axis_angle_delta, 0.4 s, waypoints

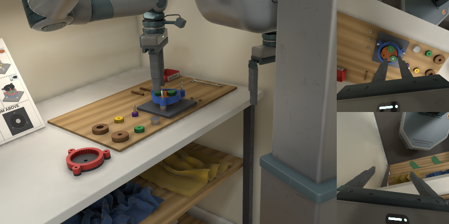R 415 -317 32, 0 0 -100, 0 100 0, 128. L 579 -5 91, 0 1 -100, -76 65 0, 37. Base. Camera -481 467 486, 83 -39 -39, -45 -89 -7

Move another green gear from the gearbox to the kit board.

right position: 0.0 0.0 0.0; rotation: -0.68 -0.72 0.11 0.1
left position: 0.0 0.1 -0.2; rotation: 0.00 0.01 -1.00 43.8
base: 0.0 0.0 0.0
